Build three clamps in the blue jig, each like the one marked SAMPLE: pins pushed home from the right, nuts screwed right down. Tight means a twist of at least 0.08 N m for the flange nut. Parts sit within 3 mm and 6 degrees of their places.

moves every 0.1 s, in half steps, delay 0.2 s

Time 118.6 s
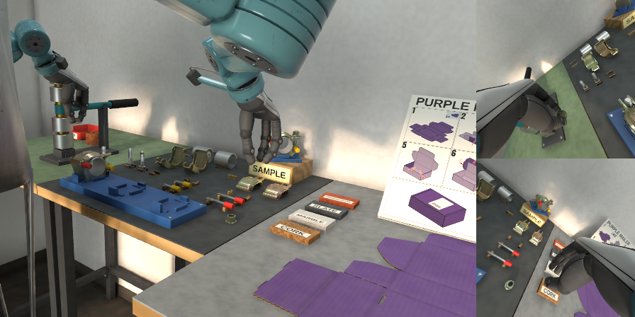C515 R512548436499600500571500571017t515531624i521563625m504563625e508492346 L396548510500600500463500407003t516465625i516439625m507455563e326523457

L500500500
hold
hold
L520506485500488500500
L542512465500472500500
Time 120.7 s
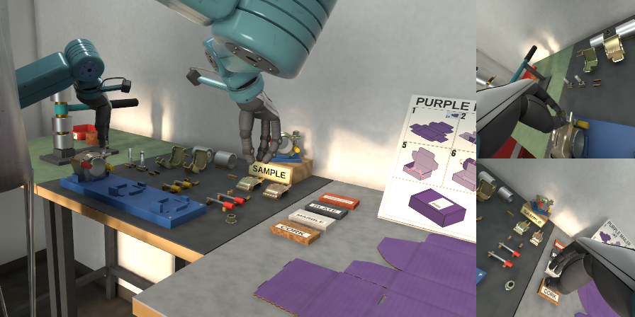C515 R512549436499600500571500571017t515531624i521563625m504563625e508492346 L420558491501600500517500401003t516465625i516439625m507455563e360534442

L500506500500516500500e479498511
L500502500500532500500
L498502499500552500500
L498502499500570500500
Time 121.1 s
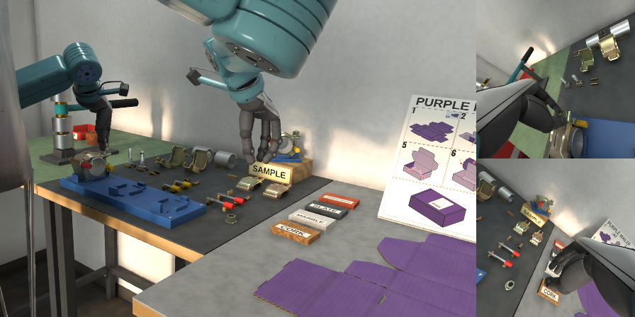C515 R513549436499600500571500571017t515531624i521563625m504563625e508492346 L421560491501600500509500400003t517465625i516439625m507455563e358534443

L499502502500592500500
L499502502500606500500e400454575
L499502502500614500500
L500500500498616499500
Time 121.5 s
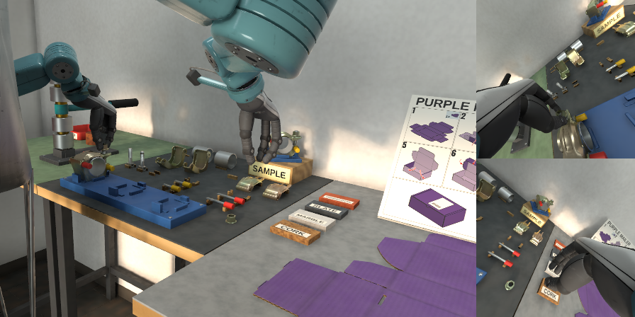C515 R512549436499600500571500571017t515531624i521563625m504563625e508492346 L420560491500600500454500411003t517465625i516439625m507455563e343531450

L500500500498616499500
L499502502498614499500
L499500504499610498500e508438572
L501500504499610498500
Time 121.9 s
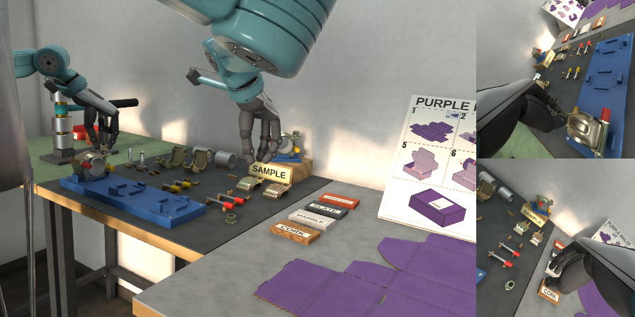C515 R512549436499600500571500571017t515531624i521563625m504563625e508492346 L420560491499600500406499465003t517465625i516439625m507455563e327516469

L501500502498612499500t500485495i502516494
L502500501500614500500
L502500501501614498500
L502500501500614500500
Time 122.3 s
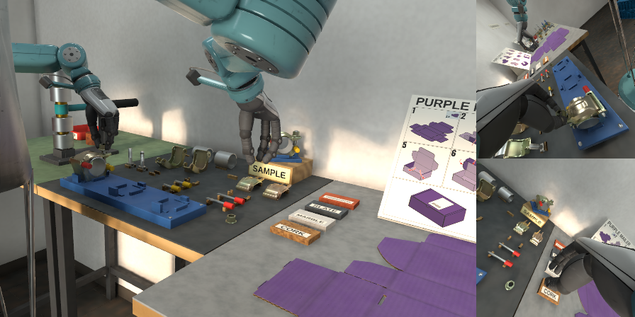C515 R512549436499600500571500571017t515531624i521563625m504563625e508492346 L420560492500600500415500552003t517465625i515439625m507455563e333507482

L502500499500616500500
L502500499500616500500
L502500499502614501500
L502500499502612501500e588462510
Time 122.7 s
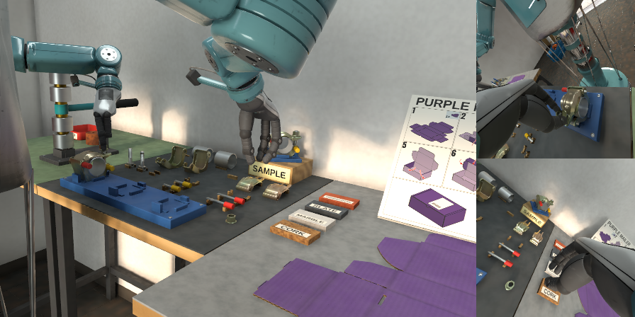C515 R512549436499600500571500571017t515531624i521563625m504563625e508492346 L421560491501600499482501598003t517465625i515439625m507455563e354505487

L502500499502602501500e570448516
L499500502502586501500e552446515
L500500500500564500500e535462509
L498500499500546500500e523472506
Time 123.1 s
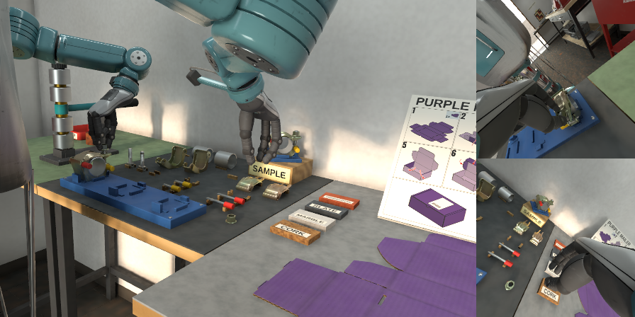C515 R513549436499600500571500571017t515531624i521563625m504563625e508492346 L421560491501600500555500583003t517465625i515439625m507455563e372497490

L500500500500526500500
L500500500
hold
Lt499485495i503516494
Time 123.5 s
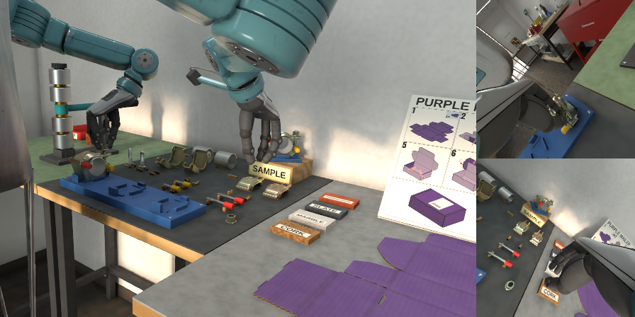C515 R513549436499600500571500571017t515531624i521563625m504563625e508492346 L421560491500600499577500564003t517465625i515439625m507455563e378491491

hold
L500500500500496500500t499492497i501509497
L498498501500492500500t500499500i500501500
L498496501500484500500t501500500i500499500
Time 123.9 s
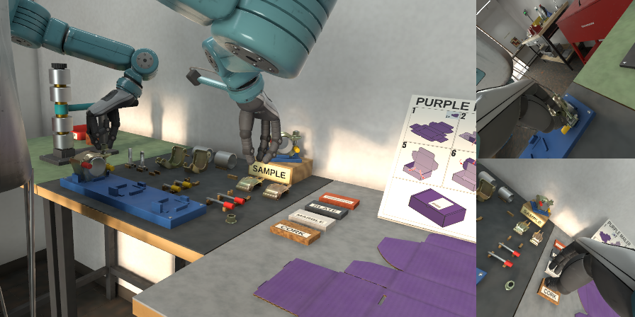C515 R512549436499600500571500571017t515531624i521563625m504563625e508492346 L421560491500600499577500564003t516466625i516439625m507455563e378491491

L498494499500474500500t501501500i500498500
L500494500500460500500t501501500i500498500
L500496500500446500500t501502500i500498500
L498500499500428500500t500507500i500495500m500501503e454502511
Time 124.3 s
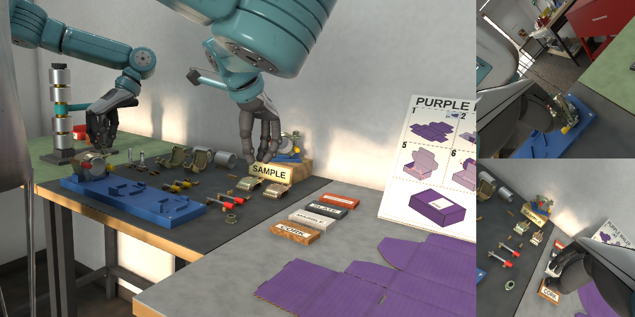C515 R512549436499600500571500571017t515531624i521563625m504563625e508492346 L421559491500600500566500575006t517468625i515437625m507455563e376491492

L498500499500410500500t499506500m500501507
L499500502500400500500t498504499i499498500m500500505
L499500502498396499500m500500506
L500500500498394499500i500501500m500500505
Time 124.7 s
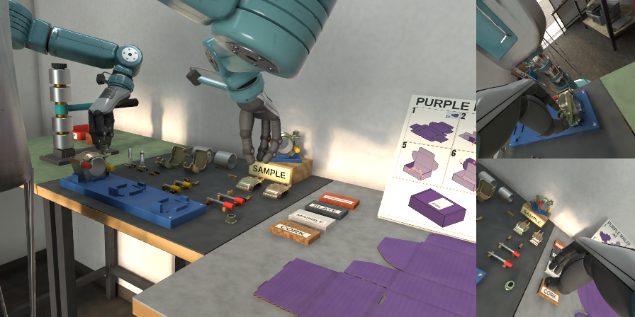C515 R513549436499600500571500571017t515531624i521563625m504563625e508492346 L421559491500600500515500599014t517473625i515432625m507457567e367492494

L498500499498394499500m500500505e399492501
L498500499500396500500m500500502
L498500499500396500500m500500502
L500500500501398498500
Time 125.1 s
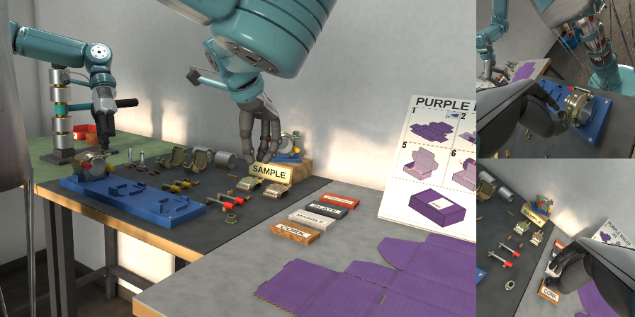C515 R512549436499600500571500571017t515531624i521563625m504563625e508492346 L421559491500600500450500587014t515474624i515432626m507457573e347493494

L501500498501406498500
L501500496499414498500e454508480
L501500496498416499500e461540465
L501500498498414499500e471566451
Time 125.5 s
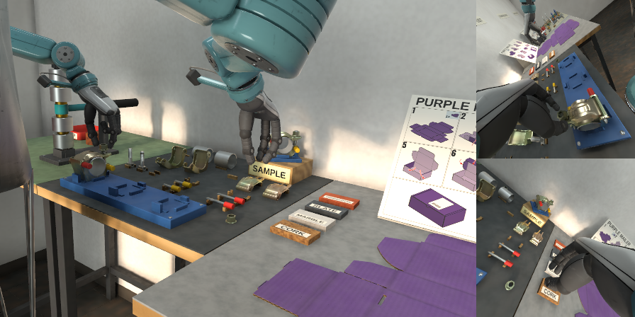C515 R512549436499600500571500571017t515531624i521563625m504563625e508492346 L420559492499600500403499524014t515474624i515433626m507457574e331489492

L500500500500406500500
L499500502502398501500
L501498504502394501500
L501500502502394501500
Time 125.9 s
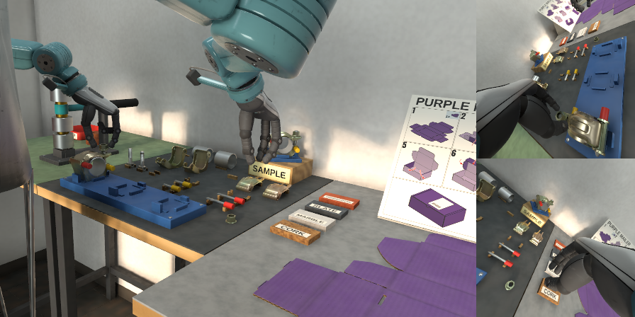C515 R512549436499600500571500571017t515531624i521563625m504563625e508492346 L420559491500600499405499469014t515474624i515433626m507457574e326500484

L500502500500394500500
L501502498499392502500
L501502498501400502500
L502504499501416502500
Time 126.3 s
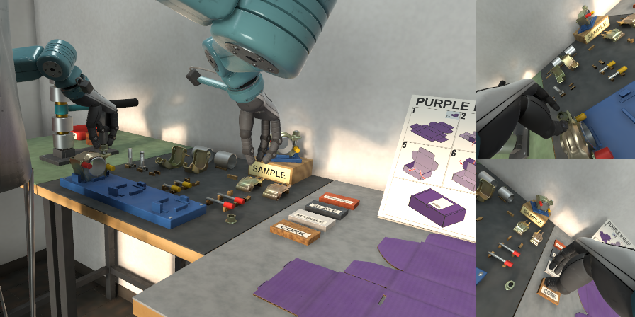C515 R512549436499600500571500571017t515531624i521563625m504563625e508492346 L421559491502600499462500408014t515474624i515433626m507457574e335517473

L501506498499434502500
L501504498499450502500
L501502498499468502500
hold
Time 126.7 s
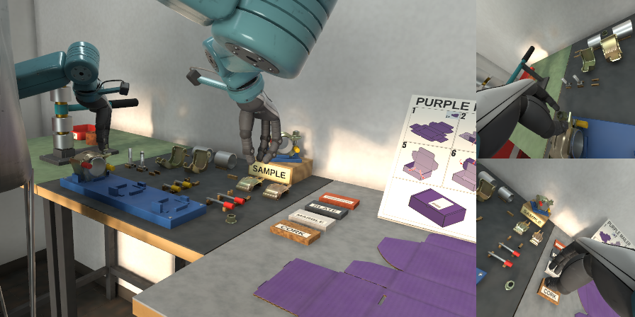C515 R513549436499600500571500571017t515531624i521563625m504563625e508492346 L421559491502600500514499401014t515474624i515433626m507457574e352526463

hold
hold
L502502501499498502500t500496500i500505500
L502502501499500502500
L501502498502514501500i500505500
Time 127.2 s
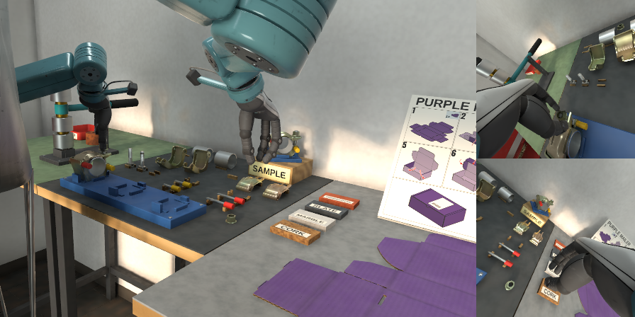C515 R512549436499600500571500571017t515531624i521563625m504563625e508492346 L421559491501600500528499404014t515474624i515433626m507457574e356528461

L499502498502530501500t500496500i501506500e470490519
L500500500499548502500i501506500
L501500502499566502500t500497501i500501500
L500500500500586500500t500498499i500505498m500500499
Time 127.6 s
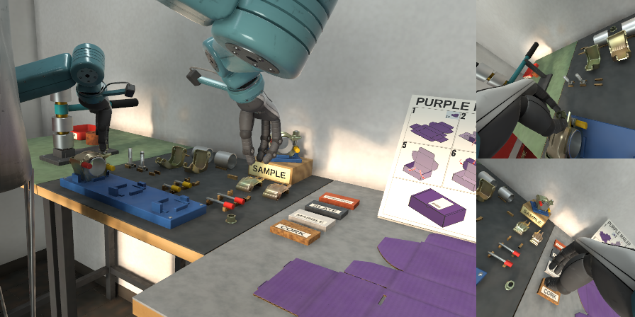C515 R513549436499600500571500571017t515531624i521563625m504563625e508492346 L421560491500600500522500402008t516470624i515438626m507457574e354527462

L498500499498600499500t500491497i501510496m500500497
L498500499498606499500t501486495i503516494e412428560
L500500500498606499500t501485495m500500497
L500500500498606499500i502515495m500500497
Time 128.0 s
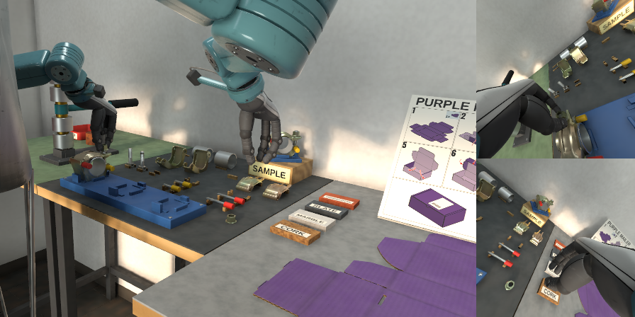C515 R512549436499600500571500571017t515531624i521563625m504563625e508492346 L421560491499600500460500408005t516469624i516440625m507457574e338519470

L501500498496606499500i502515495m500500497
L500500500496600499500m500500497e491422551
L499500502498594499500t500486496m500500497e513424553
L499500504498588499500e527436548
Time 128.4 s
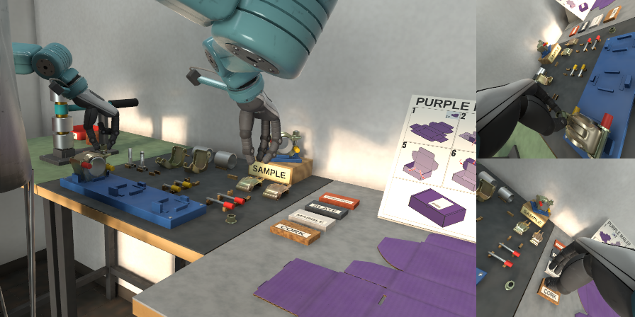C515 R512549436499600500571500571017t515531624i521563625m504563625e508492346 L421560491498600501407499463004t516468624i516441625m507456570e327503482

L499500504498582499500m500500497
L501500504498580499500
L502500501498590501500m500500497
L502500501500600500500
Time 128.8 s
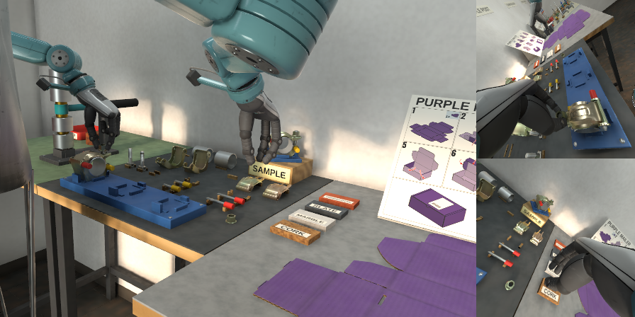C515 R512549436499600500571500571017t515531624i521563625m504563625e508492346 L421560491499600501403499526004t516468624i516441625m507456567e331491491

L502500501500606500500
L502498501500608500500m500499498
L502498501500610500500e604498504
L500500500499608502500
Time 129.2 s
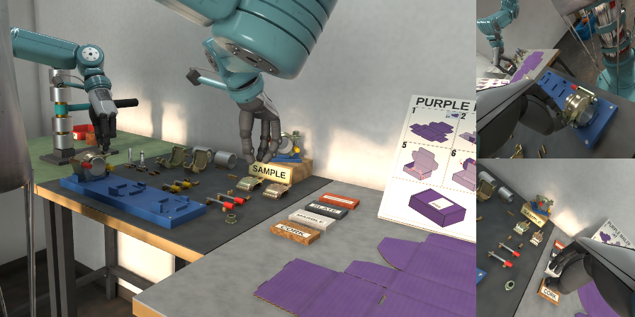C515 R512549436499600500571500571017t515531624i521563625m504563625e508492346 L421560491499600500443499582004t515468624i516441625m507456564e345494493

L500500500501608502500e600484495
L500500500502606501500
L502498501502596501500
L502500501501580502500
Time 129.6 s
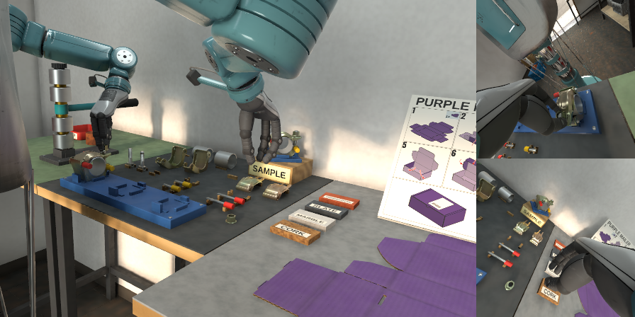C515 R512549436499600500571500571017t515531624i521563625m504563625e508492346 L421560491500600500518501598005t515468624i516441625m507455562e366493493

L502500501502560501500
L500500500500544500500
L500498500500524500500
hold
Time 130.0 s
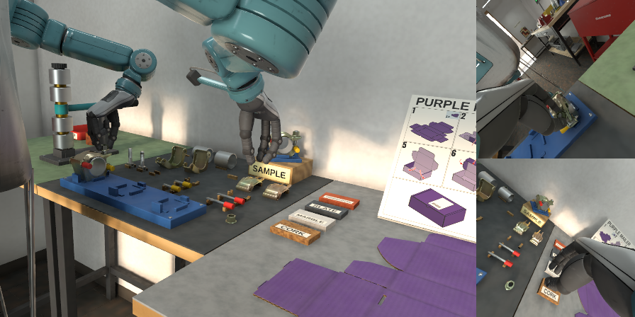C515 R513549436499600500571500571017t515531624i521563625m504563625e508492346 L421560491499600500570500572005t515468624i516441625m507455562e377492491

hold
L500500500500500500500
hold
L500498500500498500500t501492498i502508498
L502498501500492500500t500499500i500501500
L502496501500484500500t500501500i500499500
